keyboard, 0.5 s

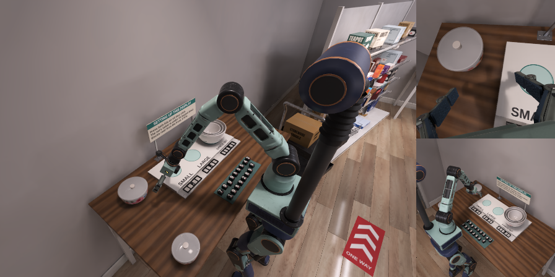R -256 850 700, -47 88 8, 20 2 98, 138. Base. Camera 944, 0 62 78, 100 -1 0

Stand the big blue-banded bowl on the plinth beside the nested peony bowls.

> a36 f11 s40 i1 q5 j3
